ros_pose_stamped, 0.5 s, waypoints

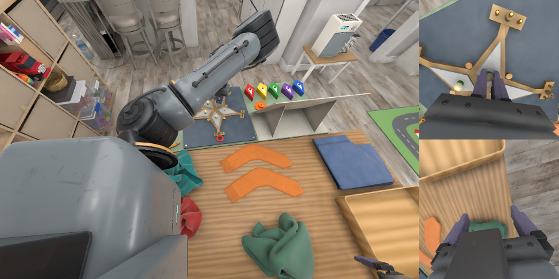R 628 -158 146, 14 2 -99, -2 -100 -2, 94. L 269 669 40, 0 0 -100, 90 -44 0, 15. Base. Head 86 63. Camera 165 63 706, 3 45 -89, 100 -7 0
right_pose: {position: {x: 0.6282, y: -0.1584, z: 0.1459}, orientation: {x: -0.997, y: 0.011, z: -0.072, w: 0.009}}
right_gripper: {position: 0.0940}
left_pose: {position: {x: 0.2689, y: 0.6690, z: 0.0405}, orientation: {x: -0.850, y: -0.527, z: 0.000, w: 0.001}}
left_gripper: {position: 0.0149}
base: {forward: 0.0000, left: 0.0000, turn_left: 0.000}
head: {pan: 1.499, tilt: 1.099}

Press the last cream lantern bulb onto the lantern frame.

right_pose: {position: {x: 0.6282, y: -0.1585, z: 0.1462}, orientation: {x: -0.997, y: 0.011, z: -0.072, w: 0.009}}
left_pose: {position: {x: 0.2681, y: 0.6692, z: 0.0508}, orientation: {x: -0.850, y: -0.527, z: -0.001, w: 0.002}}
left_gripper: {position: 0.0299}
base: {forward: 0.0001, left: -0.0001, turn_left: 0.000}
